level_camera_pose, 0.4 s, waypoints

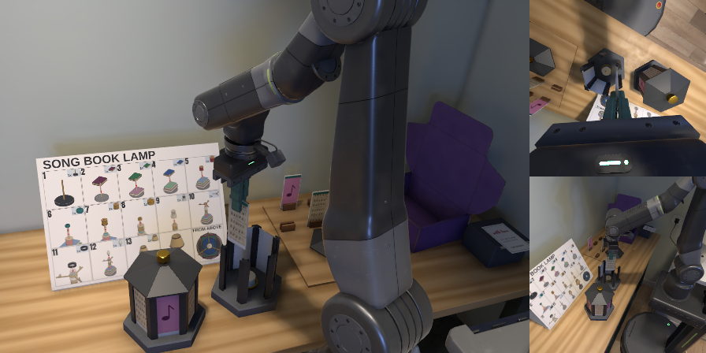R -6 560 816, 1 100 0, -63 1 -78, 2. Base. Camera 1633, 4 52 86, 100 -8 0
R498640454501600500437501422002 B500500500

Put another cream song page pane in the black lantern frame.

R497642452501600500435500424004
